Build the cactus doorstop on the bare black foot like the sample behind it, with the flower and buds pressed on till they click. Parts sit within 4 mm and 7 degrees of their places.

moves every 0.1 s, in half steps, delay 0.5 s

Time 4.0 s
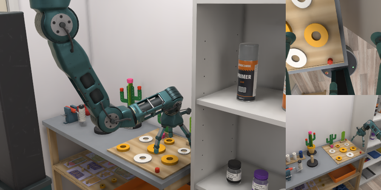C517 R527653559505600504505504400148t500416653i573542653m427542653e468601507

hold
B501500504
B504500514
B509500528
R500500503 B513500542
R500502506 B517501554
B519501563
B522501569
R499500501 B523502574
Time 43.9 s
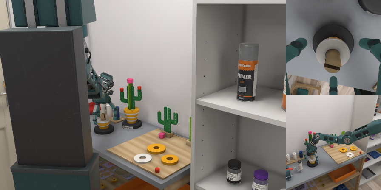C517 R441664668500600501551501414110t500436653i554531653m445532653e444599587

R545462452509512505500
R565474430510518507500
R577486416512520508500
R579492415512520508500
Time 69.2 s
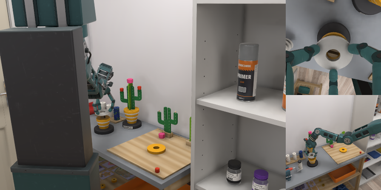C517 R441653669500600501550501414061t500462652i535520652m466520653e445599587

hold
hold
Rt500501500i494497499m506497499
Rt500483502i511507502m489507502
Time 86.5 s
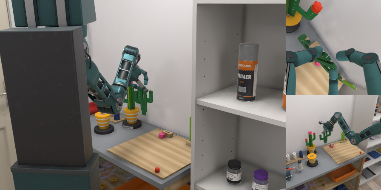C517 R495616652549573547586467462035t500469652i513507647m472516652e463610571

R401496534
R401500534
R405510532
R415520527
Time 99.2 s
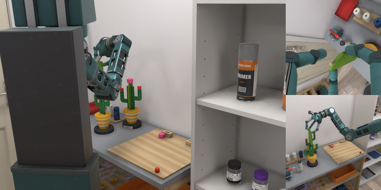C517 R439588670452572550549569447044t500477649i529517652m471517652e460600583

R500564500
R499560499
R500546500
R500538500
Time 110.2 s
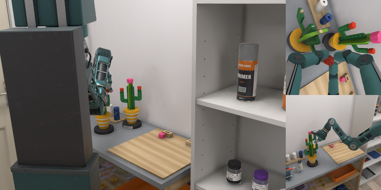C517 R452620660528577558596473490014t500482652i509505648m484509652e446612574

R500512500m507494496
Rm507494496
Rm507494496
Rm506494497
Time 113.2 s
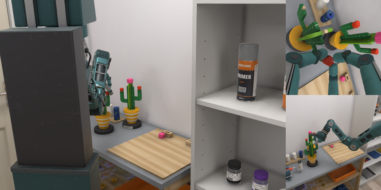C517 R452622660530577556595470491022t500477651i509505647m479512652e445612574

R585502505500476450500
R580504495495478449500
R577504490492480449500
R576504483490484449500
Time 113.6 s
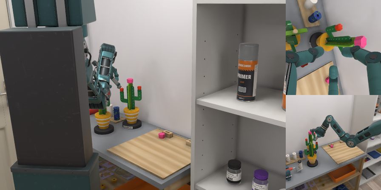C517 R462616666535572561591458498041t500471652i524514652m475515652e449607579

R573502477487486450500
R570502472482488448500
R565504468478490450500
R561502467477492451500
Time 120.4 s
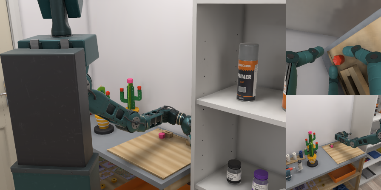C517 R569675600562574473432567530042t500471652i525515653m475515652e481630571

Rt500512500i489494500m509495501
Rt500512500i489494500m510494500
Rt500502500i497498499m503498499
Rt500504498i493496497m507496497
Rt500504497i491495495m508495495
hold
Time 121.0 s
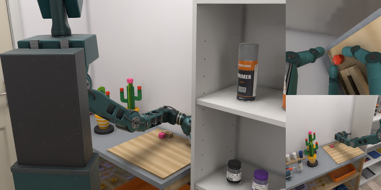C517 R569675601562574474432567530036t500474652i523513653m477513652e481630571

Rt500503499m508495496
hold
Rt500501500
hold
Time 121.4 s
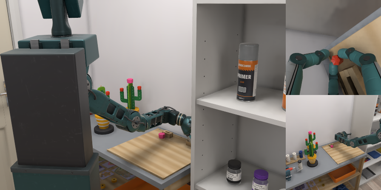C517 R569676600561574473432567530021t500482652i516509653m483510652e481630571

hold
hold
hold
hold
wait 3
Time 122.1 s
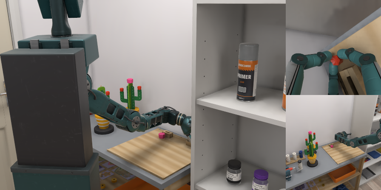C517 R569676600561574473432567530015t500488650i515509652m484509652e481630571

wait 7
R500476500
R496450502
R483424512
R468410522500498500500
R449412537499492501500
R434426548499488501500
R424438555500486500500
R420446560500486500500
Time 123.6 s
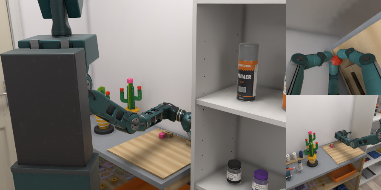C517 R568669601561574473432567530015t500488650i515509652m484509652e480632570

R418454563499486501500
R416458564497486500500
R415460563499484501500
R413462561500484500500
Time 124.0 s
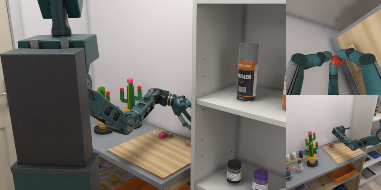C517 R557652609563575477430567525015t500488650i515509652m484509652e474634572

R413464561500484500500
R412466563499484501500
R412466563499484501500
R410468561499484501500
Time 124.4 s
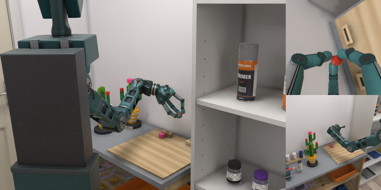C517 R539642623565575484427567517015t500488650i515509652m484509652e466633578

R410466559500484500500
R409466557500484500500
R409466557499482501500
R409466557499482501500
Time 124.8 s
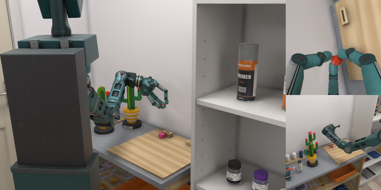C517 R520634636566575491425566508015t500488650i515509652m484509652e456630584

R409468554500484503500
R406466552501484501500
R404466550500482500500
R404466550500482500500
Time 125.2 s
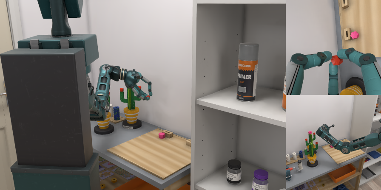C517 R501627649566575499425566498015t500488650i515509652m484509652e446625590

R403468549499484501500
R401470545499484501500
R400474544500482500500
R397480541500482500500
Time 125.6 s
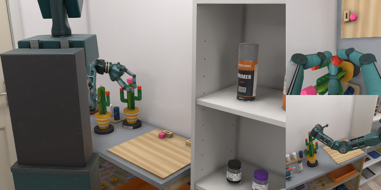C517 R481620661566575507426566489015t500488650i515509652m484509652e435617595

R395492537500484503500
R398506531500484503500
R417536519500486500500
R442562509500488500500
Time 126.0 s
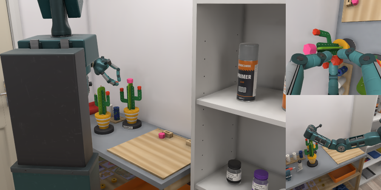C517 R460613671564575514427566479015t500488650i515509652m484509652e424605599

R469568504499490501500
R489556503
R499532501
hold
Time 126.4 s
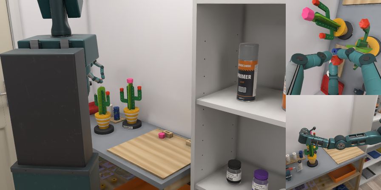C517 R438613678562576521430565470015t500488650i515509652m484509652e413591600

R500500500
hold
hold
hold
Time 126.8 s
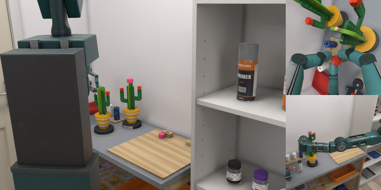C517 R432626679561576524432565466015t500488650i515509652m484509652e409593598

hold
hold
hold
hold
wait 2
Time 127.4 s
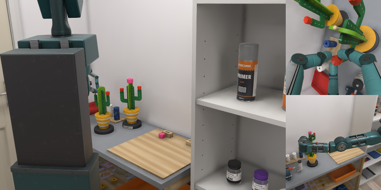C517 R432626679560576524432565466015t500488650i515509652m484509652e409592598

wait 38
R500508500
R501516501501500501500
hold
R501506499
hold
hold
hold
hold
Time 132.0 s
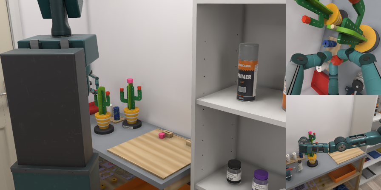C517 R432628679560576524431565466015t500488650i515509652m484509652e409592598

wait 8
Rt500502499i489493494m511494495
R500506500t500504498i486492493m513492494
R500510500m513492493
R500510500
R501512499
R503516497
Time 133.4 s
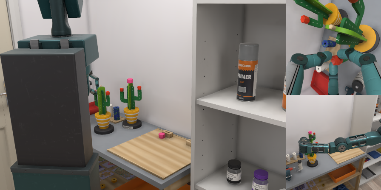C517 R432628679560576524431565467015t500488650i515509652m484509652e409594598

R506518497
R506518497
Ri488493493
R504514498497500500500
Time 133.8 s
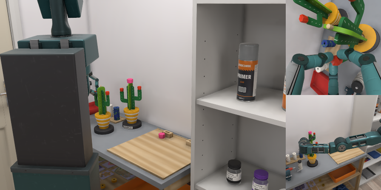C517 R432629679560576525431565467012t500491648i514508652m484509652e409593598

hold
hold
hold
R503504500i491495496m510494496
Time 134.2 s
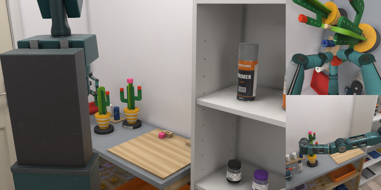C517 R432630679560576525432565467012t500491648i514508652m484509651e409595597

R501496501t500501500i497498499m503498499
R501494501t500499500i501500500m499500500
R500496500t500498500
R499490499t500497500i501501499m499501499
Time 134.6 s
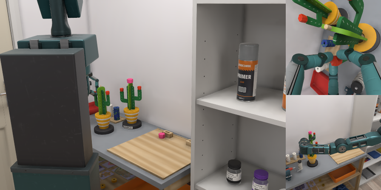C517 R432630679560576525432565467012t500491648i514508651m484509651e409596597

R496480499t500497500i501501499m498501499
R496474499t500497500i502501499
R493476499
R496484499t500497501i502501500
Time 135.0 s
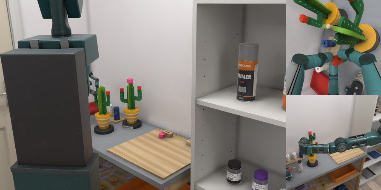C517 R432629679560576524431565466015t500490648i515509652m483510652e409594598

Rt500495502i502501501m500500501
R500500500t500494503
Rt500494503m500500501
Rt500496502
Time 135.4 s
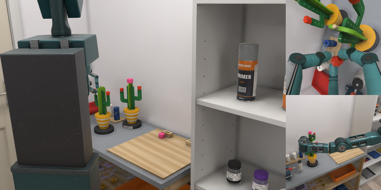C517 R432625679560576524431565466020t500487648i517510651m481511651e409594598

Rt500497501
hold
hold
hold
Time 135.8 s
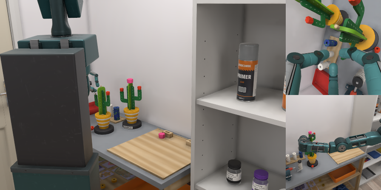C517 R431624679560576524431565466025t500481651i519511652m481511652e408593598

hold
hold
hold
hold
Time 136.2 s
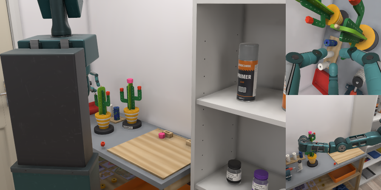C517 R431624679560576524432565466028t500478652i519511652m481511652e408593598

hold
hold
hold
Rt500502500i499499500m502499500
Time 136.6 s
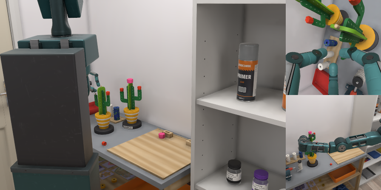C517 R431624679560576524431565466028t500478652i519511652m481511652e408593598

R501500499t500504500i497498500m504498500
Rt500504500
R503502500t500504500i497498500m504498500
R503504500t500504500i496498500m504498500
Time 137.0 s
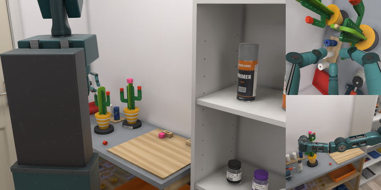C517 R431624679560576524431565466028t500478652i519511652m481511652e408593598

R501508499t500504500m504498500
R500510500t500504500i496498500m504498500
R500510500t500504500i496498500m504498500
R500510500t500504500i496498500m504498500
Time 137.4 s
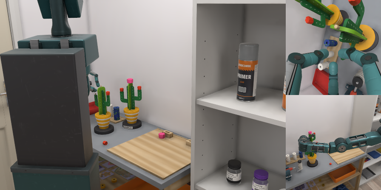C517 R431624679560576524431565466021t500481652i516510652m484509652e409594598

R501512499t500504500i496498500m504497500
R501512499t500504500i496498500m505497500
R503510497t500504500i496498500m505497500
R503510497t500504500i496498500m504497500
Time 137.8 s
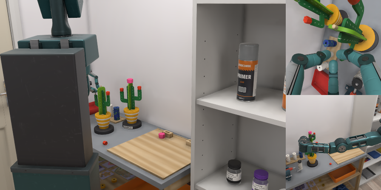C517 R431626679560576524432565466012t500486652i513507652m488507652e409595597

R501510499t500505500i496497500
R501508499t500504498i495497497m506497496
Rt500505498i494497497m507496496
Rt500506497i494496496m507496496
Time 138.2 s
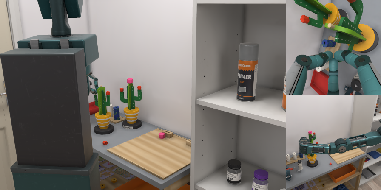C517 R432628679560576524431565466002t500491652i509505652m492504653e409596597

hold
R500500500
R500504500t500505497i495497497
R501508499i496497497
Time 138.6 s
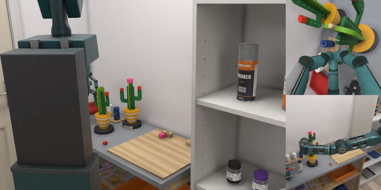C517 R432630678560576524432565466000t500492653i507504653m494504653e409598597

R501508499m505497497
hold
Rt500505498i497498498
Ri498499498m504497497
hold
R501510499m504498497
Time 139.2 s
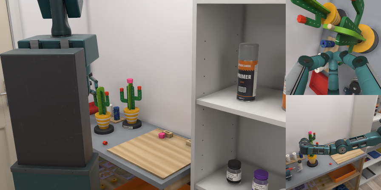C517 R432630678560576525432565467000t500492653i506503652m494503653e409598597

R501514499t500504498
R501514499i499499499
R501514499m503498497
hold
Ri500500499
R501512499t500503498m503498498
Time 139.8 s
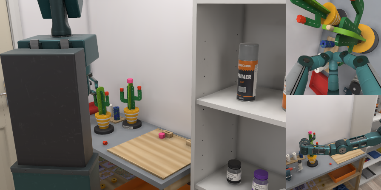C517 R432631678560576525432565467000t500492653i505503651m494504653e409599597

R500500500i501500500
R497480503t500503498
R496462504m502499498
R494450503
R497462500t500501500i505503502m497502501
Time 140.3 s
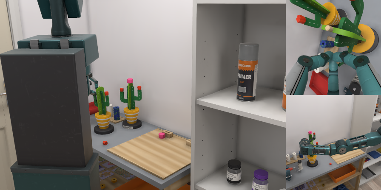C517 R432631678560576525432565467000t500492653i505503650m493504652e409599597

R499482501i504502502m498501501
hold
Rt500501500
Rt500501500i499499500m501499500
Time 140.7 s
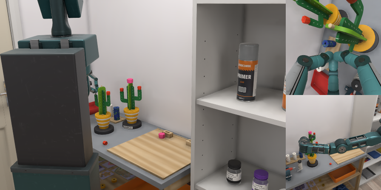C517 R432626679560576524431565466000t500492652i507504651m493504652e409597597

Rt500502500i498499500m502499500
Rt500501498i499499498m501499498
R501494499t500507496i492495495m508496494
R500484500t500512493i486492491m514492490e501492499
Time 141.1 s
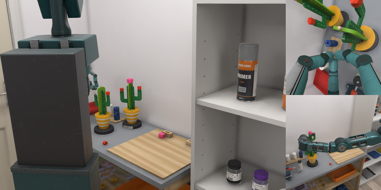C517 R431622679560576524431565466004t500492652i511506652m491505653e409594598

R500474500t500506497i494497497m506496496e500476500
R500464500t500502499i499500500m501499499e500466500
R501458499e500464500
R501456499t500502499e500462500
R500460500m502499499e500462500
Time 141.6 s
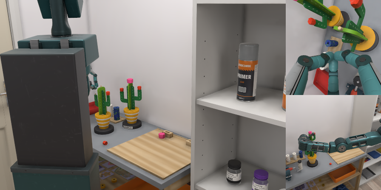C517 R431621679560576524432565466000t500494651i508505651m493504651e409594598

R500466500e500466500
R500468500e500466500
R500466500e500464500
R500466500e500464500
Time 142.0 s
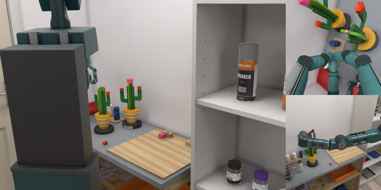C517 R432613679560576524432565466000t500493652i508505651m492505651e409588598

R500464500e500466500
R500466500e500468500
R500468500e500468497
R500464500e500464500
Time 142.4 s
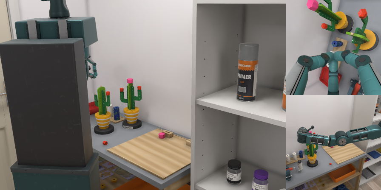C517 R432606679560576524431565466000t500493652i508505651m492505651e409580598

R500464500e500464497
R500464500e500464497
R500466500e500464497
R500464500t500503499i498499499e500464500
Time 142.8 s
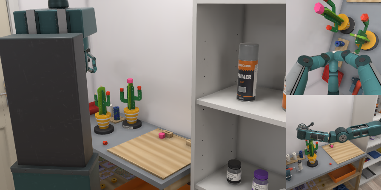C517 R431598679560576524431565466000t500493652i508505651m492505651e409573598

R500464500e500466500
R500468500e500468497
R500466500m503498499e500466500
R500468500e500468497
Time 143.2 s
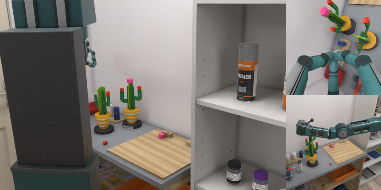C517 R431591679560576524432565466000t500493652i508505651m492505651e409565598

R501466499e500468500
R500464500e500464497
R500464500e500464500
R500468500e500468500
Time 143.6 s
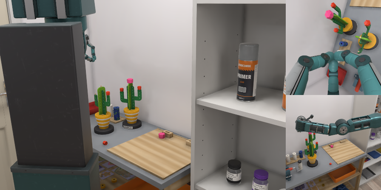C517 R431583679560576524432565466000t500493652i508505651m492505651e409558598

R500470500e500470497
R500474500e501470499
R500484500e501474499
Re500486497
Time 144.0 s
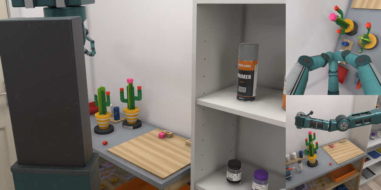C517 R431576679560576524432565466000t500493652i508505651m492505652e409550598

hold
hold
hold
hold
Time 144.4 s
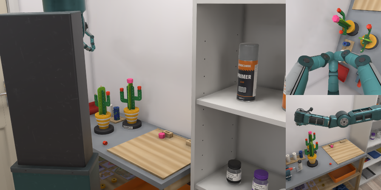C517 R431570679560576524431565466000t500493652i508505651m492505652e409544598

R500486500506504503500t500502499i499499499m502499499
R497480500513508504500t500494500i505503500m495503500
R490496499522512509500t500483501i513507501m486508501
R483522498529516513500t500482500i516509501m483510501
R481542496532518516500t500484500
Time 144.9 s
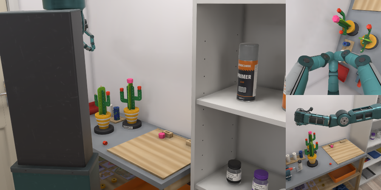C517 R431570679560576524432565466000t500493652i508505651m492505652e409542597

R483552495533520517500i507504501
R484556494533520520500
R487558493533522520500m499500500
R488556492532522521500
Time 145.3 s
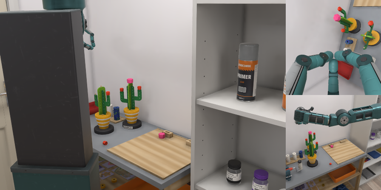C517 R430568679559576528428565476010t500488652i512507651m488507652e408541597

R488556492532522521500
R487558491531520523500
R490556490528520523500m501500500
R491556489529522524500
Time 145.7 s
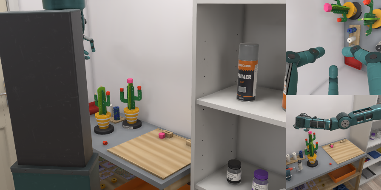C517 R426578678554575539418558502040t500472652i524514652m475514653e407547596

R492554488528522526500
R494556486527522527500
R495556487527522527500
R495556487524524527500
